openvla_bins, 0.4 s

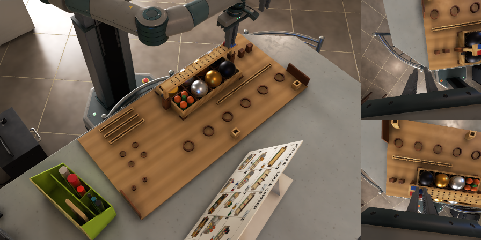R 201 -314 1490, 1 52 85, -77 55 -33, 13. L 362 -491 1588, 0 53 85, -76 55 -34, 21. Base. Camera 2181, 0 -53 -85

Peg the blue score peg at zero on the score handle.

127 128 128 128 128 128 1 128 128 128 128 128 128 42 128 128 128
